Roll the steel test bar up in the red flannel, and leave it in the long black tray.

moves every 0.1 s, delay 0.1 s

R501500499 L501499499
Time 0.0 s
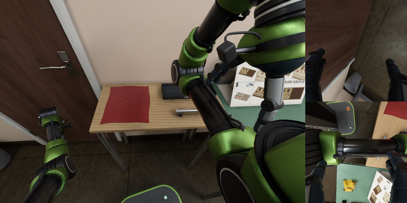C549 R543546298500600500472500596126t500426646i512574647m488574647e531567351 L346693356471588538522545413126t500575645i512426647m488426647e407631279

R501499499 L501498499
R501496499e500499500 L500496499e499495501
R501492499e499495500 L500492499e499491502
R501488499e499490500 L500488499e499486502
R500484499e499487500 L501483499e499482502
R500480499e499483500 L501479499e499478501
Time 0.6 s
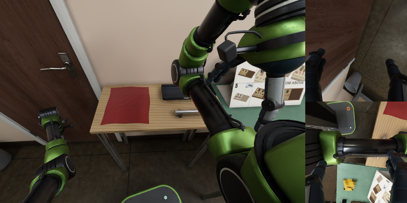C549 R543545298500600500472500596126t500425646i512574647m488574647e531567351 L346693356471588538522545413126t500575645i512426647m488426647e407631279

R501476499e499479500 L501475499e499474502
R501472498e500474500 L501471499e499472502
R501468498e500470500 L500467500e499471501
R501467498e500469500 L500466500e499472501
R500470499e499472500 L500469499e499472501
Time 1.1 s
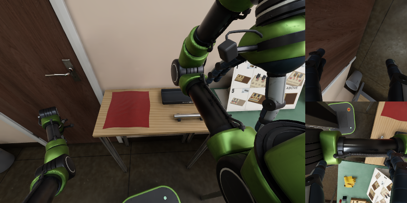C549 R543545298500600500471500596126t500425646i512574647m488574647e531567351 L346692356471588538522545413126t500575645i512426647m488426647e407632279

R500471499e499474500 L501470499e499472501
R500472499e499475500 L501472499e499471501
R500472499e500474500 L501471499e499471502
R501472499e500474500 L501471499e499471502
R501473499e500475500 L500472499e499471502
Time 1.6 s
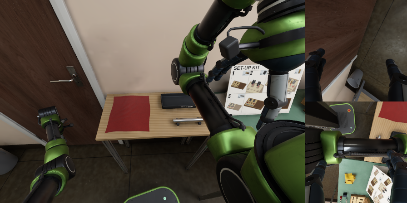C549 R543544298500600500471500596126t500425646i512574647m488574647e531566351 L346691356471588538522545413126t500575645i512426647m488426647e407632279

R501472499e500475500 L500472499e499471502
R500473499e500475500 L500473499e499471502
R500473499e500476500 L501472500e499471502
R500472498e500474500 L501471499e499471502
R500472498e500474500 L501471499e499471502
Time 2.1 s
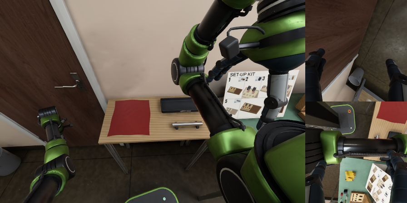C549 R543544298500600500471500596126t500425646i512574647m488574647e531565351 L346691356471588538522545413126t500575645i512426647m488426647e407631279

R501472498e500475500 L500471499e499471502
R501473498e500475500 L500473499e499471502
R500473499e500476500 L500473499e499471502
R500473499e500476500 L501473499e499471502
R500473499e500476500 L501472499e499471502
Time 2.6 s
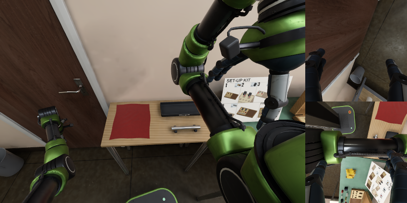C549 R543544298500600500471500596126t500425646i512574647m488574647e531566351 L346691356471588538522545413126t500575645i512426647m488426647e407632279

R501473498e500476500 L501472499e499471502
R501471498e500474500 L501470499e499471502
R501472498e500474500 L501471499e499471502
R501472499e500475500 L501471499e499471502
R500473499e500476500 L501473499e499471502
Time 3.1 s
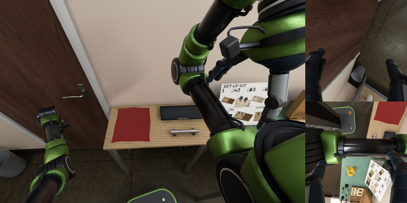C549 R543544298500600500471500596126t500425646i512574647m488574647e531566351 L346691356471588538522545413126t500575645i512426647m488426647e407632279

R500472499e500475500 L501471499e499471502
R500472499e499475500 L500472499e499470502
R501472498e500474500 L500471499e499470502
R501473498e500475500 L500472499e499470502
R501473498e500475500 L501471499e499470502
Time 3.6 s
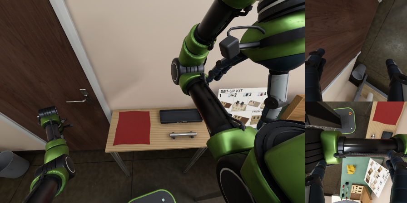C549 R543544298500600500471500596126t500425646i512574647m488574647e531566351 L346691356471588538522545413126t500575645i512426647m488426647e407632278

R501471499e500474500 L501470499e499470502
R501471499e499474500 L501470499e499470502
R500472499e499475500 L501472499e499470502
R500472498e499475500 L501472499e499470502
R500473498e499475500 L501472499e499470502
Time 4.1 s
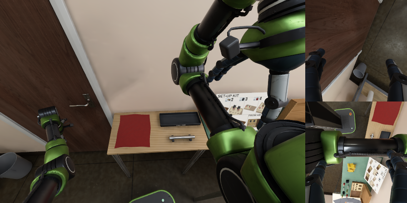C549 R543544298500600500471500596126t500425646i512574647m488574647e531566351 L346691356471588538522545413126t500575645i512426647m488426647e407632278

R500472498e500475500 L501471499e499470502
R501472498e500474500 L501470499e499470502
R501472499e500474500 L501471499e499470502
R501500499500500500500e500503499 L501499499e499488503
Re499512500 Le499507502
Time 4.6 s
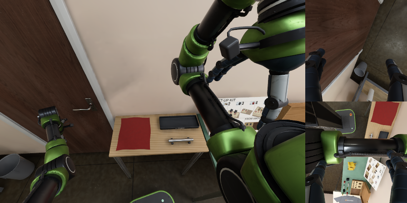C549 R543544297500600500471500596126t500425646i512574647m488574647e531566351 L346691356471588538522545413126t500575645i512426647m488426647e407632278

hold
hold
hold
R501499497
R501496497 L501495498
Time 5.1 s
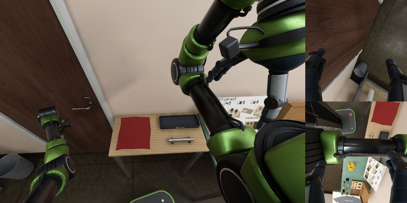C549 R543544298500600500471500596126t500425646i512574647m488574647e531565351 L346691356471588538522545413126t500575645i512426647m488426647e407631278

R501490497e500492500 L501489498e499489502
R501481499e500484500 L501481499e499480502
R501500499e499503499 L501499499e499490502
Re499510500 Le499505502
hold
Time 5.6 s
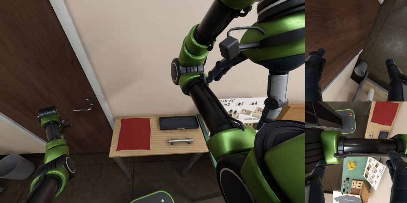C549 R543545298500600500471500596126t500425646i512574647m488574647e531565351 L346692356471588538522545413126t500575645i512426647m488426647e407631279

hold
hold
R501499499499500500500t500501500i500499500m500499500 L501499498t500499500i500501500m500501500
R500502503492499498500t500509500i500491500m500491500 L505502494t500491500i500509500m500509500
R500506509485498495500t500512500i500488500m500488500 L510505490t500488500i500512500m500512500
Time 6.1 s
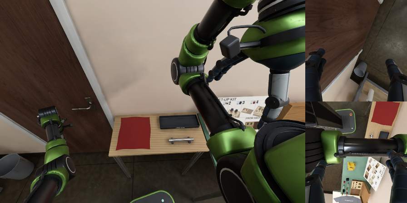C549 R543544298500600499470501596126t500426646i512573647m488573647e531565351 L346691356471588538522545413126t500574646i512427647m488427647e407631278

R499510515479498493500t500511500i500489500m500489500 L516509486500501499500t500489500i500511500m500511500
R499511517476497492500t500510499i500490499m500490499 L521512483t500489500i500511500m500511500
R499511518476497492500t500511500i500489500m500489500 L526515478t500489500i500511500m500511500
R500511516476497492500t500511500i500489500m500489500 L530517474500501499500t500489500i500511500m500511500
R500512515476497493500t500512500i500488500m500488500 L533517471t500489500i500511500m500511500
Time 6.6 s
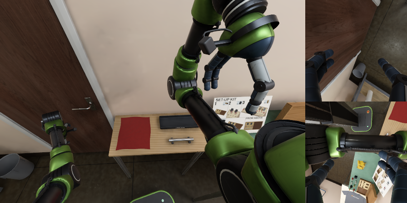C549 R543547303510595470469531590093t500444646i512554647m488554647e529582348 L353695350473588538522545413093t500556646i512445647m488445647e412637272

R499513515476497493500t500511500i500489500m500489500 L535518469500502498500t500489500i500511500m500511500
R499513516476497493500t500511500i500489500m500489500 L536518468t500489500i500511500m500511500
R498514517476497492500t500511500i500488500m500488500 L536518468500502498500t500489500i500511500m500511500
R498514517476497492500t500502500i500498500m500498500 L536517468t500489500i500512500m500512500
R498515516476497492500t500512498i500491499m500491499 L537516469500502499500t500488500i500512500m500512500
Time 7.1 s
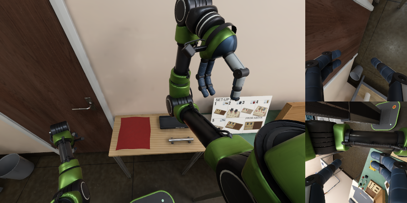C549 R542552310521578441470563572060t500461646i512538647m488538647e529602341 L367703338475589539521544413061t500540646i512461647m488461647e422647259

R499515515476497492500t500502500i500499500m500499500 L538515469500502499500t500488500i500512500m500512500
R499516514475497492500t500512498i500490499m500490499 L539514469500502498500t500487500i500513500m500513500
R499517514475497492500t500500501i500498500m500498500 L539514469t500487500i500513500m500513500
R499518514475497493500t500508499i500494499m500494499 L539513469500502498500t500487500i500513500m500513500
R499519514476496493500t500497500i500502500m500502500 L539512470500502498500t500495499i500504499m500504499
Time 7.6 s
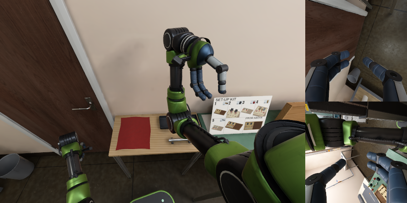C549 R541558316531550419477587544046t500469645i512531646m488531646e530619330 L383709326478589540520544412025t500521646i512479647m488479647e433653245

R499519513476496493500t500497500 L540511470500502498500t500486494i500511496m500511496
R498519513476497492500 L541511471500502498500t500496499i500503499m500503499
R498520512476497492500 L542510472500502498500t500490497i500508498m500508498
R498520512476497492500 L543510474500502497500t500487494i500511496m500511496
R499521512476497492500 L544509476t500502501i500499501m500499501
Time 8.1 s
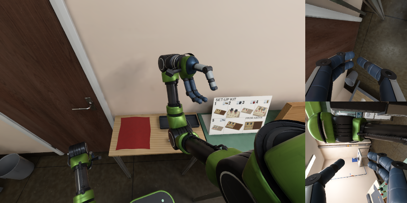C549 R541565322539516409485598511050t500466645i512533646m488533646e532633317 L399714314481590540518543412002t500508643i512490645m488490645e441655230

R499521512476497493500 L544509477499502497500t500508504
R499522512476497493500 L545508479
R498522512475497493500 L546508481500503497500
R498523512475497492500 L547508483500503497500
R498523512475497492500 L548507486500503497500t500501500i500499501m500499501
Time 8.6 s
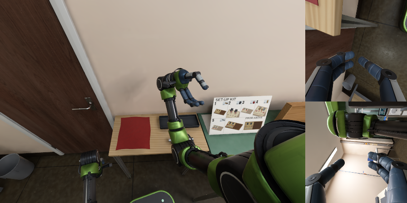C549 R540573327542481412496597477050t500466645i512533646m488533646e536643302 L417717306485590540517542411008t500513646i512488646m488488646e445654218

R499523512476497492500 L548507488500503497500
R499524511476497492500 L547507490500503497500
R499524511476497492500 L545506491500503497500
R498525511476497493500 L541505493500502497500
R498525511475497493500 L537504494500502497500
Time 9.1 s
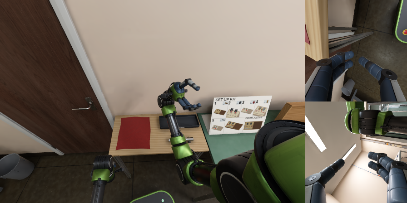C549 R539582333542447426508583445050t500466645i512533646m488533646e540650287 L436720302489591540515541410010t500514645i512487647m488487647e444653210

R498525511475497493500 L533504495500502497500
R498525511475497492500 L528503495
R498526511476497492500 L524503496500502498500
R498526510476497492500 L519502497
R499527510476497493500 L512501498
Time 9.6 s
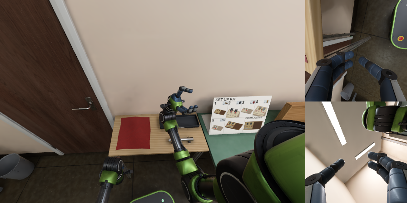C549 R538591339537422451518558421050t500466645i512533646m488533646e544654271 L448722301492591540514541410010t500514645i512487647m488487647e440653209

R498527510475497493500
R498527510475497493500
R498527510475497492500
R498528509475497492500
R498529509475497492500
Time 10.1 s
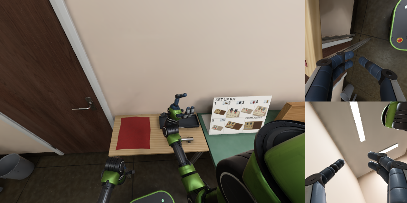C549 R537602344530406482526526407050t500466645i512533646m488533646e549655256 L450722301493591540514541410010t500514645i512487647m488487647e440653209

R498529509475497492500
R497529508475497493500
R497529508475497493500
R497530507475497493500
R497530507476497492500
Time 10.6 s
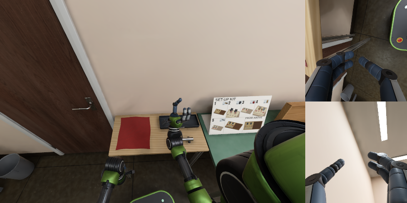C549 R535614349520403517531489405050t500466645i512533646m488533646e553653242 L450722301493591540514541410010t500514645i512487647m488487647e440653209

R497531507476497492500
R497531506475497492500
R497531506475497493500
R497531505475497493500
R497532504475497493500
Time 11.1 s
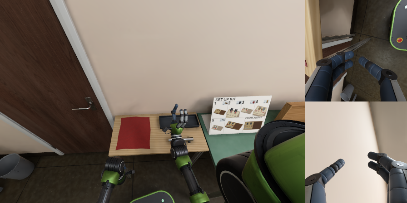C549 R534627353508413549531455416050t500466645i512533646m488533646e556650230 L450722301493591540514541410010t500514645i512487647m488487647e440653210

R497532503475497492500
R497532502475497492500
R497529502477498493500
R496527501479498494500
R497527500480498494500
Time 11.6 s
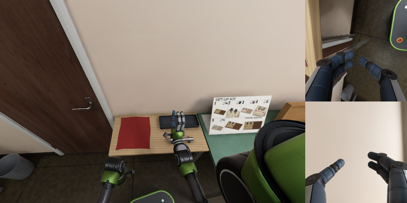C549 R533640356498435576528427438050t500466645i512533646m488533646e557646221 L450722301493591540514541410010t500514645i512487647m488487647e440653210

R497528499479498494500
R498531497477498493500
R498532496476498493500
R498533494475498492500
R498533493475497493500
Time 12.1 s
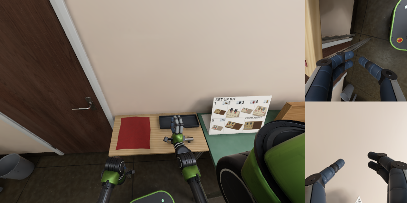C549 R531653356491461592522409464050t500466645i512533646m488533646e557643215 L450722301493591540514541410010t500514645i512487647m488487647e440653210

R499533491475497492500
R499534489475497493500
R499534487475497492500
R500534484475497493500
R501533482475497493500
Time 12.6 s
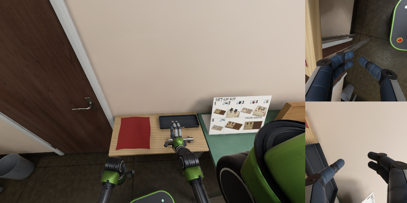C549 R531668352485496599512401498050t500466645i512533646m488533646e557642212 L450722301493591540514541410010t500514645i512487647m488487647e440653210

R502533479475498493500
R502533477475498492500
R503533474475497492500
R504533472475497492500
R504533470475497493500
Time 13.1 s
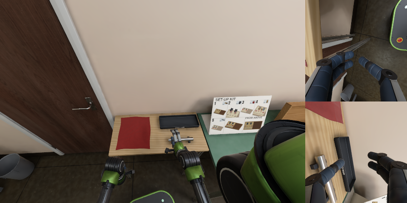C549 R531682343483531593501405532050t500466645i512533646m488533646e557641212 L450722301493591540514541410010t500514645i512487647m488487647e440653210

R505533468474497493500
R505533466474497493500
R506533465475497493500
R506534463475497492500
R506533463476497493500
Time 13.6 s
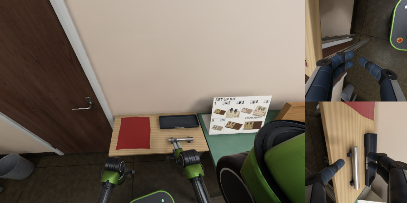C549 R534697329484563576491422562050t500466645i512533646m488533646e557642213 L450722301493591540514541410010t500514645i512487647m488487647e440653210

R506531465477498493500
R506527469480498494500
R505522474484498495500
R504516480488498496500
R502510488492499498500
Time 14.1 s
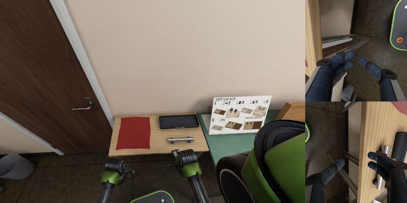C549 R536709316488583555483444581050t500466645i512533646m488533646e557643216 L450722301493591540514541410010t500514645i512487647m488487647e440653210

hold
R500501498
hold
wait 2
R500496500e500496500 L500496500e500496500
R500489500e500489500 L500489500e500489500
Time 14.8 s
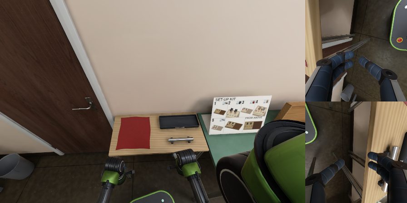C549 R536710314489586550482449584050t500466645i512533646m488533646e557644217 L450722301493591540514541410010t500514645i512487647m488487647e440653210

R500480500e500480500 L500480500e500480500
R500471499e500474499 L500471499e500474500
R500466499e501471499 L500466499e500472499
R500467499e501471499 L500467499e500472499
R500470500e500472500 L500470500e500472500
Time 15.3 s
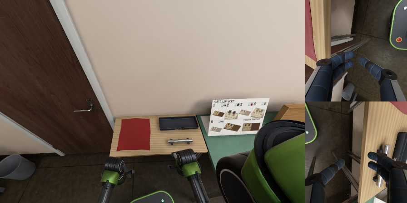C549 R536710314489586550482449584050t500466645i512533646m488533646e557644216 L450721301493591540514541410010t500514645i512487647m488487647e440653209

R500472500e500472500 L500472500e500472500
R500473500e500472500 L500473500e500472500
R500476500e500472500 L500476500e500472501
R500484499e500478500 L500484499e500478501
hold
